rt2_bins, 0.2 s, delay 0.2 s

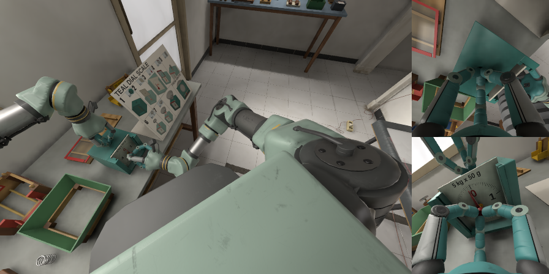R 488 91 71, 72 69 -8, 34 -46 -82, 8, tips 0 -12 132, 11 6 132, -11 6 132. L 550 144 137, 1 0 -100, 19 -98 0, 0, tips 0 7 146, 5 -3 146, -6 -2 146. Base. Camera 84 -37 634, 47 -28 -83, -51 -86 0

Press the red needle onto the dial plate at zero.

0 128 128 128 130 127 128 255 128 128 128 128 128 128 128 128 128 128 128 128 128 128 128 162 128 128 128 127 129 128 129 128 128 128 128 128
